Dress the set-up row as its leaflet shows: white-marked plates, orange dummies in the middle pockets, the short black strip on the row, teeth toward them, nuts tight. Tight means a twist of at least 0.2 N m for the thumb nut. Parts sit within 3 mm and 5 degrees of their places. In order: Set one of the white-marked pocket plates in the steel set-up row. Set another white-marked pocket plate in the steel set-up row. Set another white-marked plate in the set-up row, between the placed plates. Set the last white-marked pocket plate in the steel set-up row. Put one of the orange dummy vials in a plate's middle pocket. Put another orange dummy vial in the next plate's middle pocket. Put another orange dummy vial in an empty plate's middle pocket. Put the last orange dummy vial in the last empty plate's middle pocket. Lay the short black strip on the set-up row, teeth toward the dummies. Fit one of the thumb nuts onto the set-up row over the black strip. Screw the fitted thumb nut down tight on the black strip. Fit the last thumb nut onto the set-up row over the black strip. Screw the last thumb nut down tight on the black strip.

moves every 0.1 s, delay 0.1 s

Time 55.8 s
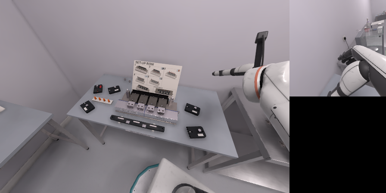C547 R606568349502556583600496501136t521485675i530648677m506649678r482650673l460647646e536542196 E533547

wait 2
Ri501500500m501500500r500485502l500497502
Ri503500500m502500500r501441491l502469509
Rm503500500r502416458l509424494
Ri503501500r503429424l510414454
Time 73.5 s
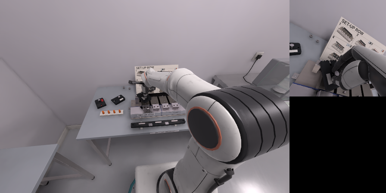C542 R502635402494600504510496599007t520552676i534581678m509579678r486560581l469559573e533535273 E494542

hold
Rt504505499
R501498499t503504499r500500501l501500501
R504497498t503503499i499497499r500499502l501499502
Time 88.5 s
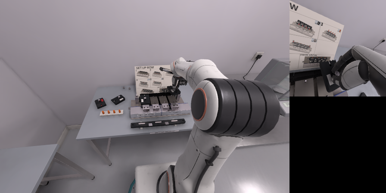C542 R562629413500600506558495582005t521553676i534579678m508580678r486561579l469559572e538536281 E494542

R497514490499505500500t500506498
R499506494m500497498
Rm500497499
Rt501507498
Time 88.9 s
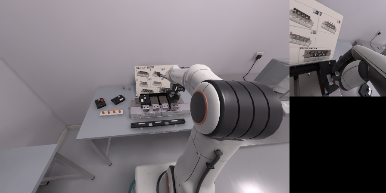C542 R561636408500600505564496576006t521552676i534579678m509580677r486561579l469559572e537536280 E494542

Rt501508498m500496499
Rm500496498
hold
R501499499
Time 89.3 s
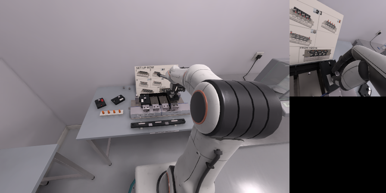C542 R561636408500600504564496576006t521552676i534579678m509580678r486561579l469559572e537536280 E494542

hold
R501499498t501507498
hold
hold
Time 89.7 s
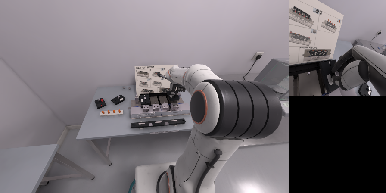C542 R561637408500600504564496576006t521552676i534579678m509580678r486561579l469559572e537536280 E494542

hold
R501499500500501500500
R501500500
R500502500500501500500
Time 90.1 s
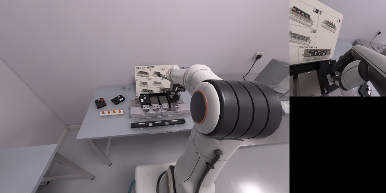C542 R561637408500600504565496576006t522552676i534579678m509580678r486561579l469559572e537536280 E494542

R500504499
R500504499
R500503499
R500502499
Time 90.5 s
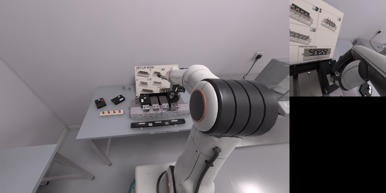C542 R561639408500600504566497575006t522552676i534579678m509580678r486561579l469559572e537536281 E494542

R500502499
R500502499
R500503499501500500500
R500504499
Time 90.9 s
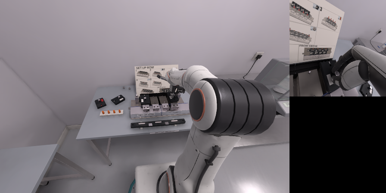C542 R561640408500600504565497576006t522552676i534579678m509580678r486561579l469559572e537536282 E494542

R500505499
R500505500
R500504499
hold
